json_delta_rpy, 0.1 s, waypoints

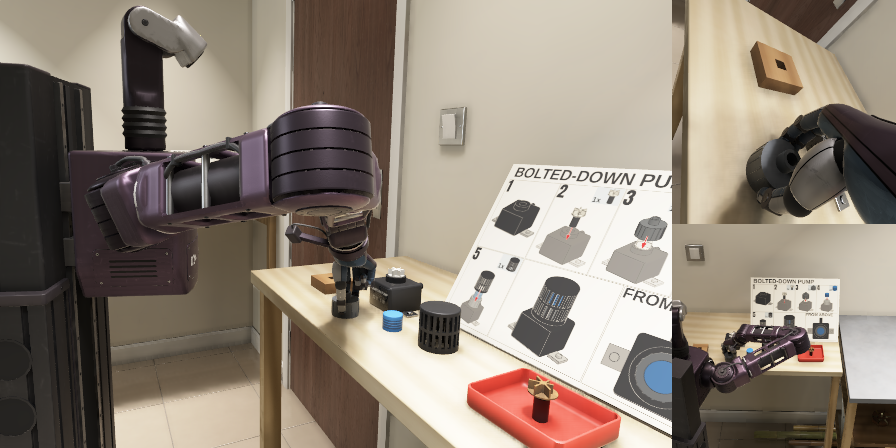R 378 -44 871, -1 0 -100, 44 90 0, 40, tips 13 15 104, 20 68 105, 5 67 105, -8 34 53, -18 33 48. Base. Camera 223 -784 1128, 17 97 -16, 98 -17 3

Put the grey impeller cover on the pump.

{"arm": {"position": {"x": 0.3, "y": -0.4, "z": 1.9}, "rotation": {"roll": 0.0, "pitch": 0.0, "yaw": 0.5}, "grip": 0.31, "thumb": {"thumb_x": 1.9, "thumb_y": 19.1, "thumb_z": -3.6}, "index": {"index_x": -0.9, "index_y": -9.6, "index_z": -0.8}, "middle": {"middle_x": 0.0, "middle_y": -10.6, "middle_z": -1.8}, "ring": {"ring_x": 0.0, "ring_y": 0.0, "ring_z": -0.3}, "little": {"little_x": 0.7, "little_y": 0.1, "little_z": -1.3}}, "base": {"forward": 0.9, "left": 0.2, "turn_left": 0.0}}
